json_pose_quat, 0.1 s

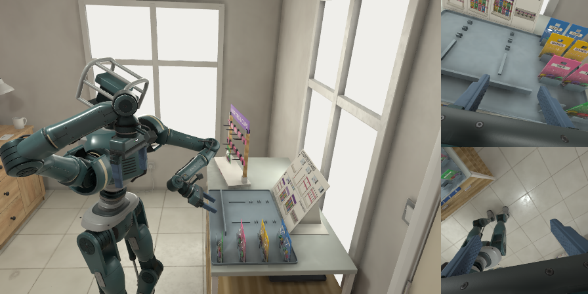R 333 -338 509, 1 0 -100, 0 -100 0, 110. L 418 143 132, 75 34 -57, 41 -91 0, 78. Base. Camera 815 -1016 933, -28 88 -38, 95 32 3
{"right": {"position": [0.333, -0.338, 0.509], "rotation": [0.002, 1.000, 0.001, 0.003], "gripper": 0.110}, "left": {"position": [0.418, 0.143, 0.132], "rotation": [0.099, -0.866, -0.186, -0.455], "gripper": 0.078}, "base": [0.000, 0.000, 0.000]}

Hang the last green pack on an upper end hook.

{"left": {"position": [0.432, 0.090, 0.130], "rotation": [0.095, -0.867, -0.178, -0.455]}}
